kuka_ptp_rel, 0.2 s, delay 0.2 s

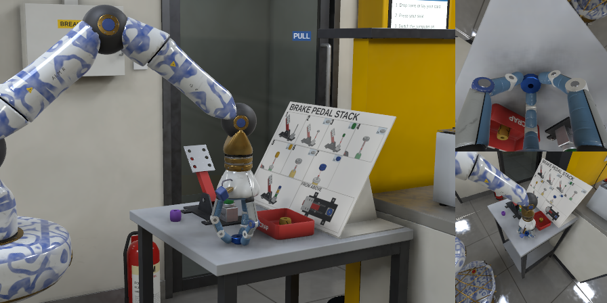R joints -13 43 -16 90 16 49 -121, 579 19 856, 0 1 -100, -36 93 1, 27, tips 0 -22 146, 18 11 146, -19 11 146. Torso joints 512. Camera 171 -1291 1271, 28 95 -16, 96 -28 0

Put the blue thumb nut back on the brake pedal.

PTP_REL {A1 -0.18, A2 -1.80, A3 0.47, A4 -1.01, A5 -1.44, A6 2.60, A7 -1.33}
GRIP(10.9)
SET_index({index_x 0.7, index_y 0.3, index_z 1.2})
SET_middle({middle_x -1.7, middle_y 1.1, middle_z 1.1})
